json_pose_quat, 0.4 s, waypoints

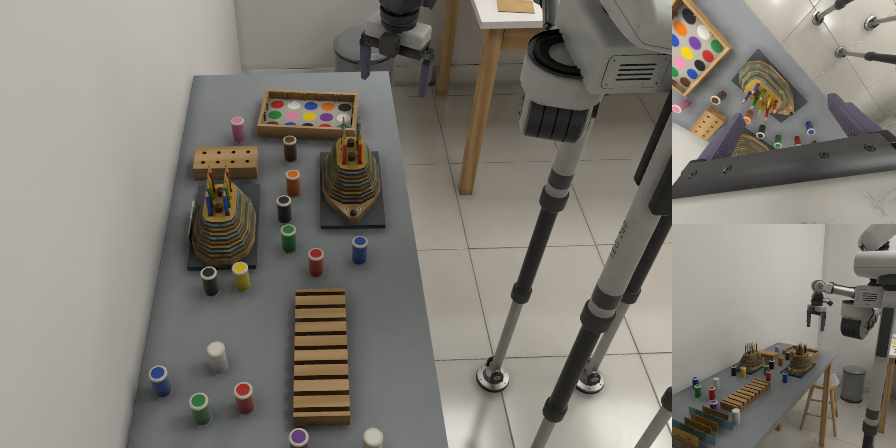R 484 -187 267, 1 1 -100, -85 52 0, 110. Base. Camera 642 919 1032, -3 -69 -72, -100 4 0
{"arm": {"position": [0.484, -0.187, 0.267], "rotation": [0.005, -0.490, 0.872, 0.000], "gripper": 0.110}, "base": [0.000, 0.000, 0.000]}

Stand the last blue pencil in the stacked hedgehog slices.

{"done": true}
